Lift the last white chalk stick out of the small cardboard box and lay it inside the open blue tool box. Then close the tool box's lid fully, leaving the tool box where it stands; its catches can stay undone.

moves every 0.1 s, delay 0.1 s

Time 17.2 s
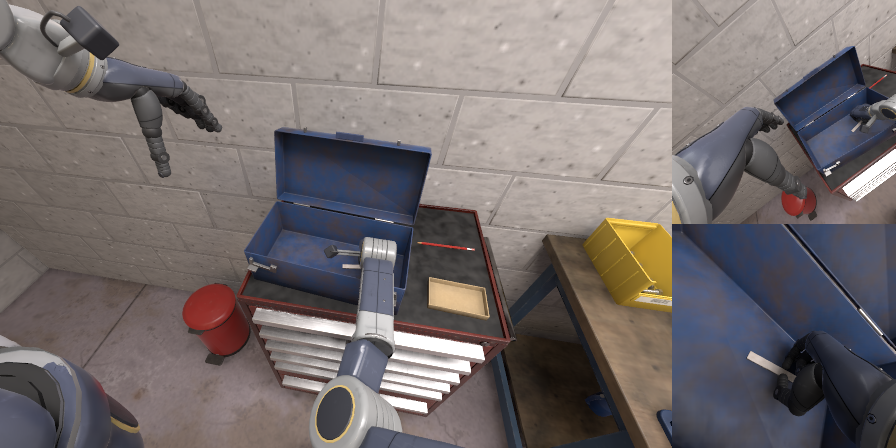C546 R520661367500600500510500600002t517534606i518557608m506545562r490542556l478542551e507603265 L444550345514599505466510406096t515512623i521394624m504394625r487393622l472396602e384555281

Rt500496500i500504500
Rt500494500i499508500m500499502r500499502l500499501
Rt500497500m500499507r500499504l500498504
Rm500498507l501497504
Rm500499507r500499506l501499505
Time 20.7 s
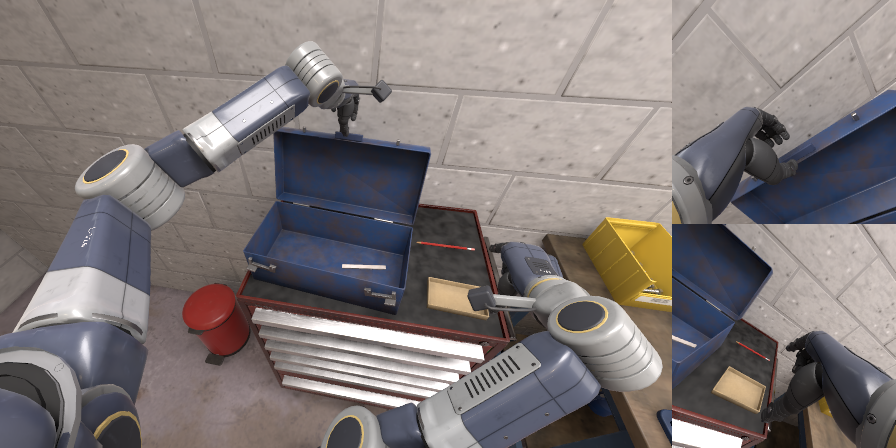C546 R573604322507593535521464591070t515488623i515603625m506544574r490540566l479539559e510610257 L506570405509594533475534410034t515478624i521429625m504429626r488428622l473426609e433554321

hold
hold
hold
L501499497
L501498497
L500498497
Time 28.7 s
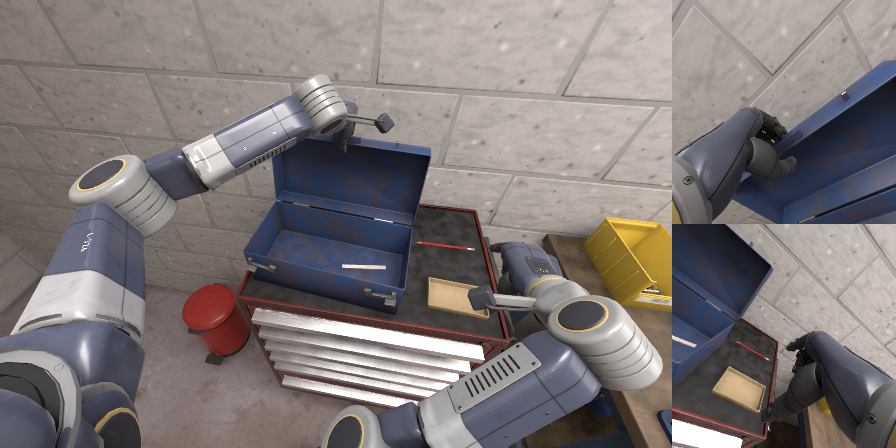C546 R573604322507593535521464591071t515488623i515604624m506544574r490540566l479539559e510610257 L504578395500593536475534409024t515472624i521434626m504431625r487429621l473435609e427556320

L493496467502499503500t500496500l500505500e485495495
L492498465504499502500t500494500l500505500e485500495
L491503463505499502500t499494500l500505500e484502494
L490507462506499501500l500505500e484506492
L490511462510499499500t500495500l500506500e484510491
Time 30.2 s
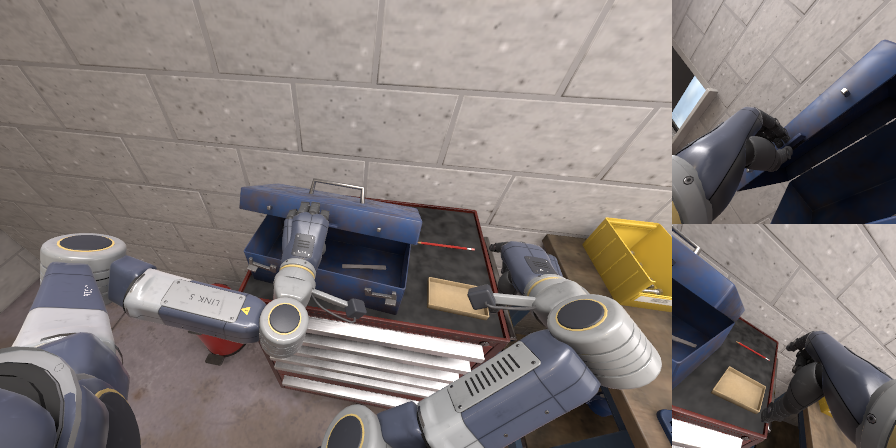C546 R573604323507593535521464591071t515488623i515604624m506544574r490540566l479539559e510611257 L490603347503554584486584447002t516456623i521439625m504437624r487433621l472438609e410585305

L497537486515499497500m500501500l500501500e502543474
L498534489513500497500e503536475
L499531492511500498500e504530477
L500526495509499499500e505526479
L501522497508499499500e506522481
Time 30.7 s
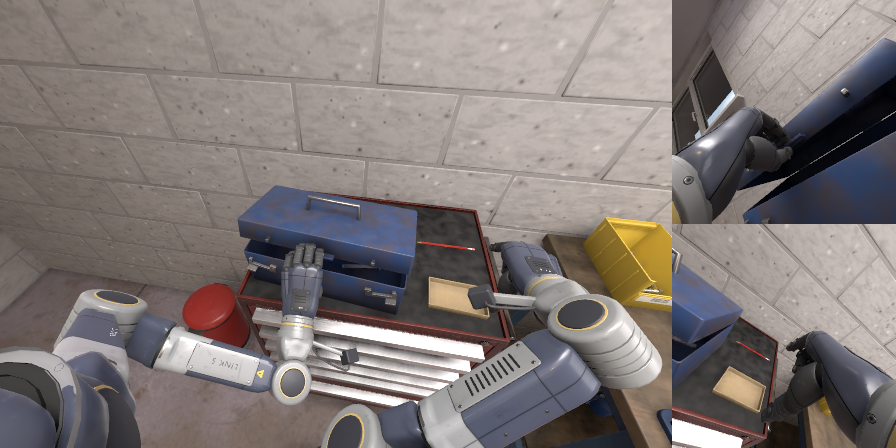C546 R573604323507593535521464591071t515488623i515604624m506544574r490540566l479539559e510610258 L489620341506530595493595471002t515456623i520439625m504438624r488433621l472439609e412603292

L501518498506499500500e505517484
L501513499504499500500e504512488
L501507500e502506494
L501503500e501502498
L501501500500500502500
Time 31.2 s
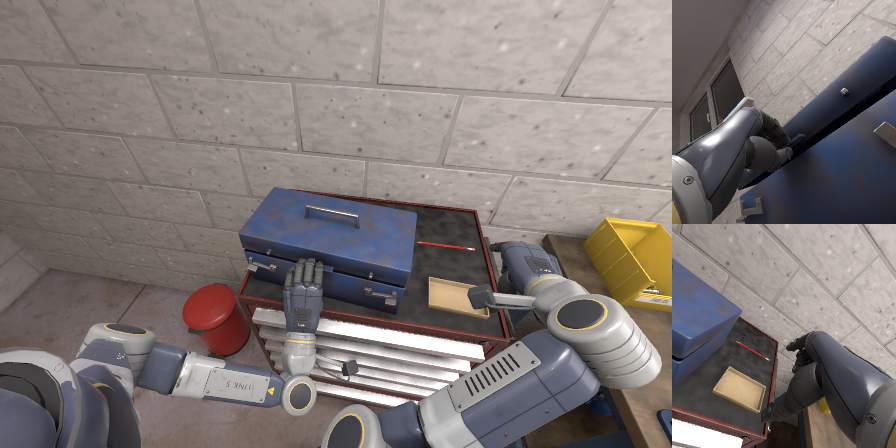C546 R573604323507593535521464591071t515488623i515604624m506544574r490540566l479539559e510610258 L489626340506521598496598479003t515457623i520440625m504438624r488433621l472439609e414609286

hold
hold
hold
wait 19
L502502500e500503497
L502504500e500505493
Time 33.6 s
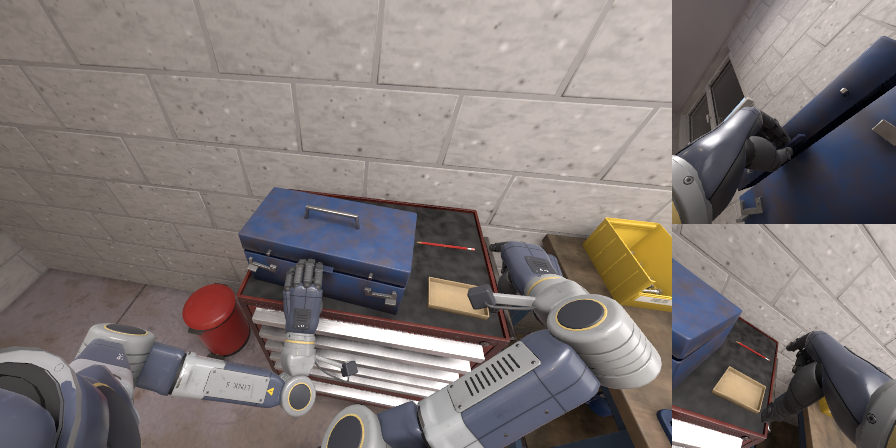C546 R573604323507593535521464591071t515488623i515604624m506544574r490540566l479539559e510610258 L489627340506521598495598479003t515457623i520440625m504438624r488433621l472439609e414609286

L501504501e500505491
L501503501e500504492
L501503501e500503495
L501503501
hold
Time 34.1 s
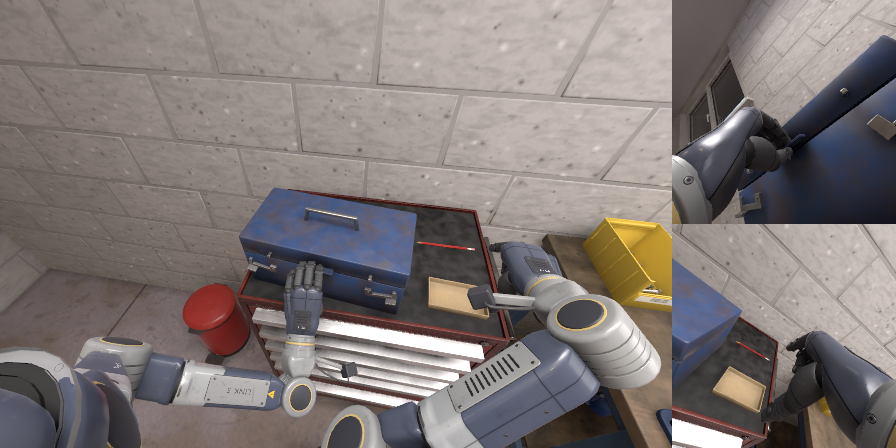C546 R573604323507593535521464591071t515488623i515604624m506544574r490540566l479539559e510611258 L489629340506521598495598479003t515457623i520440624m504438624r488434621l472439609e414611283

L502502501t501485494r500501500
L502502501
Lt501488496i500504499
L501501501t500496499i500501500r500499500
Lt500501500i500499500m500499500r500498500l500499500
L501501501t500502500i500498500m500497500r500497500l500497500
Lt500503499i500497500m500498500
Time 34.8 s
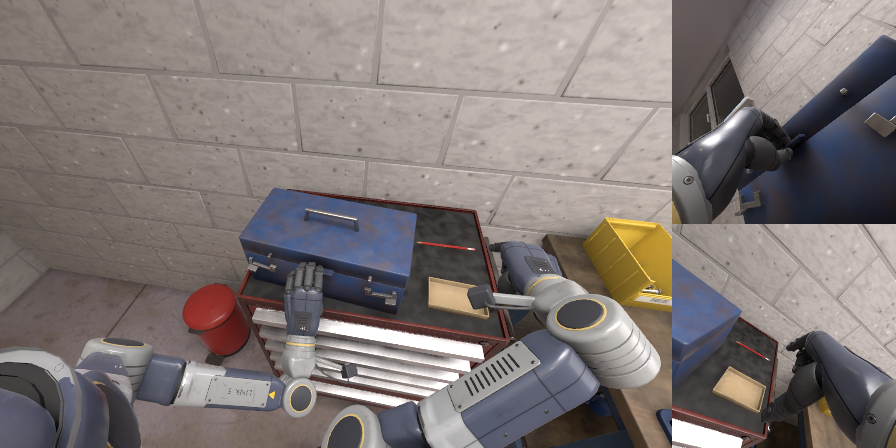C546 R573604323507593535521464591071t515488623i515604624m506544574r490540566l479539559e510610258 L489629340506521598495598479006t515459624i520440624m504437624r488432621l472438609e414612282

Lm500501500r500501500
Lm500504500r500504500l500499500
Li500497501r500506500
Lt500505501i500493501m500499500r500502500l500495500
L500501500t500509501i501491501m500497500l500496500
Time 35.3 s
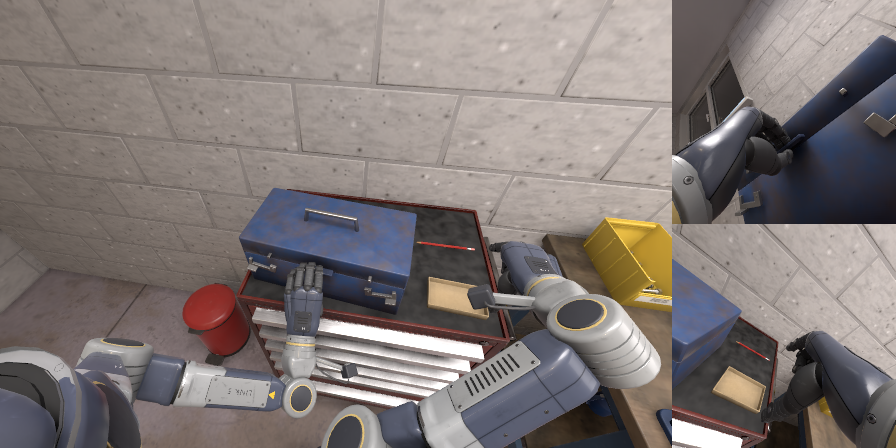C546 R573604323507593535521464591071t515488623i515604624m506544574r490540566l479539559e510610258 L489629340506521598495598479011t515463624i520437624m504438624r488436621l472433609e414612283

L499501497t500510501i501488502m500495501r500497500l500496500
L497499490t500516500i502480501m500488501r500489501l501490500
L495496482t500521500i501472499m500482501r500486501l500483500
L498488478497500501500t500525500i500476499m500477500r500480501l499479499
L504479480494501501500t500527500i499481500m500475500r500475500l500478495
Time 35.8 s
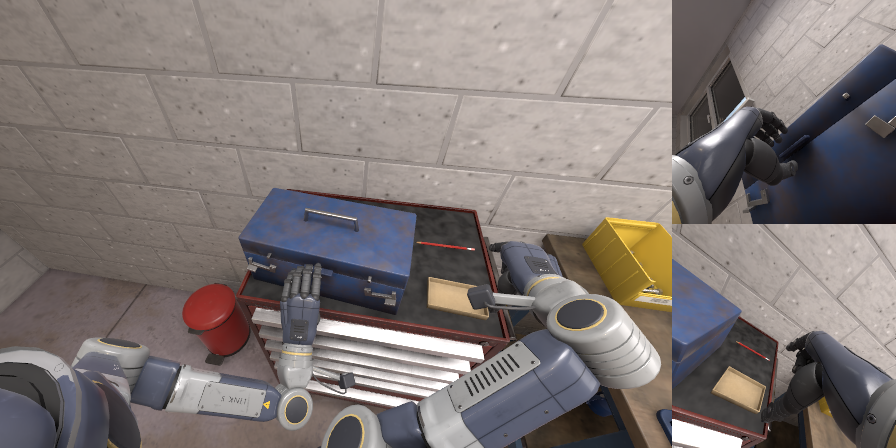C546 R573604323507593535521464591071t515488623i515604624m506544574r490540566l479539559e510610257 L488627333506523597494597477060t514488624i522406625m504419625r487421622l472415610e411610282

L511467485490502502500t501524499i499490500m500478500r500478500l501483494e494491508
L516458490487502504500t501516498m500483500r500485499l501488494e496492508
L519456492487503504500i500498499r500491499e500498503
L518460492489503503500r500494499
L513469493492502502500t500501500r500496500
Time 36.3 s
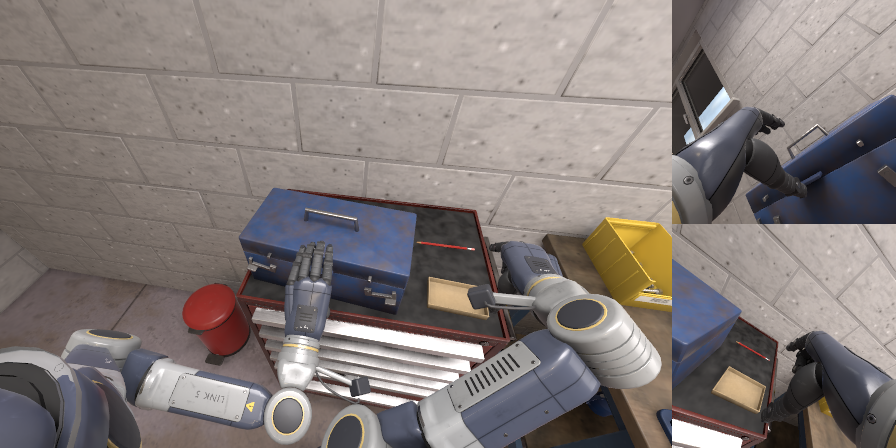C546 R573604323507593535521464591071t515488623i515604624m506544574r490540566l479539559e510610257 L496607328508545589487589456096t515512623i521399626m504394626r487395622l472396602e411609284

L508479495495501501500
L505489497497501501500
L502496498
hold
hold
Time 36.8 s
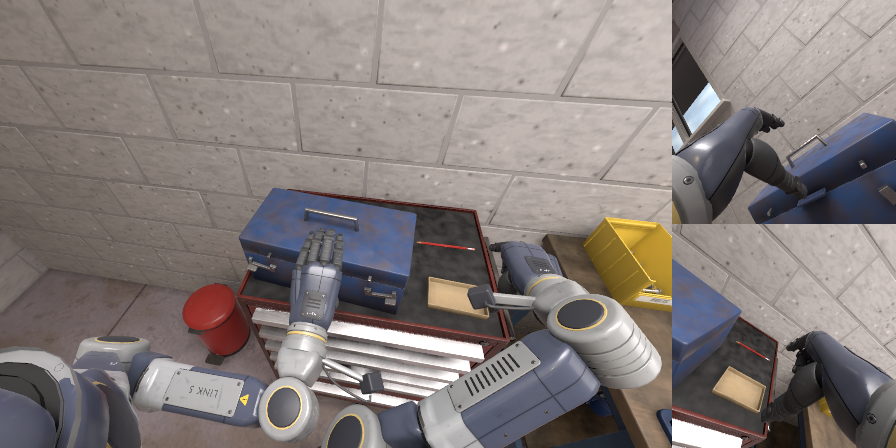C546 R573604323507593535521464591071t515488623i515604624m506544574r490540566l479539559e510610258 L498602327508550586485586451096t515512623i521399626m504394626r487393622l472396602e413611283

L500500499
hold
L500500499
hold
L501500499
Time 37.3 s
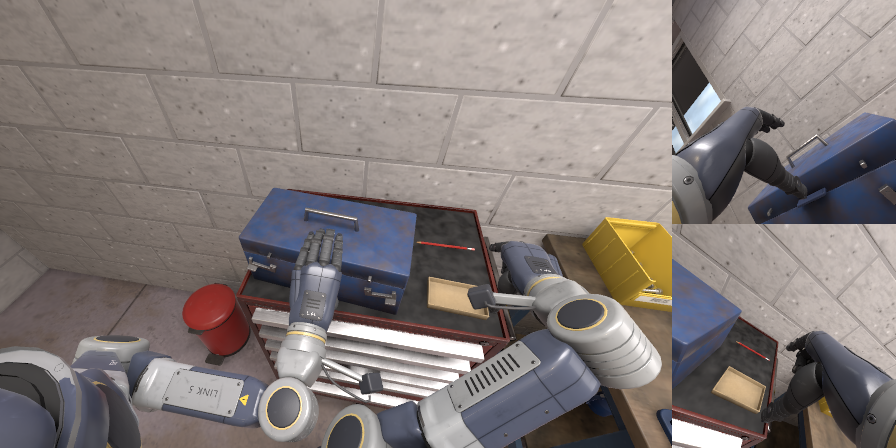C546 R573604323507593535521464591071t515488623i515604624m506544574r490540566l479539559e510610258 L498602327508550586485586452096t515512623i521399626m504394626r487393622l472396602e413611283

L501500499
hold
hold
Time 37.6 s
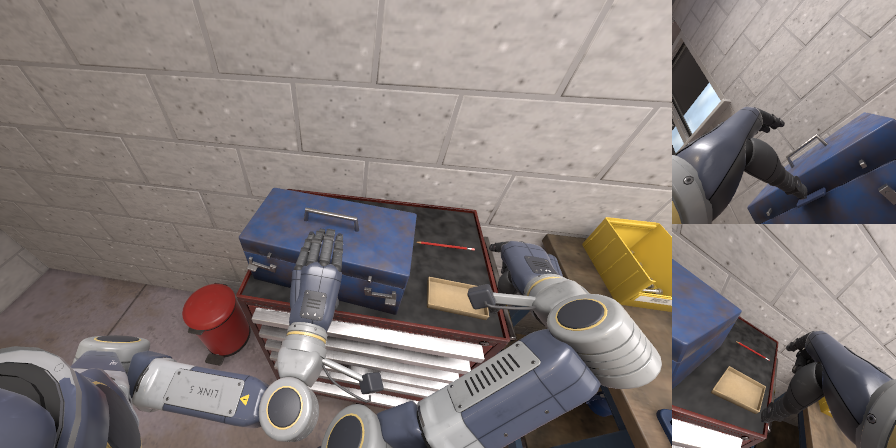C546 R573604323507593535521464591071t515488623i515604624m506544574r490540566l479539559e510610258 L498602327508550586485586452096t515512623i521399626m504394626r487393622l472396602e413611283

hold
hold
hold
hold
hold
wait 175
done
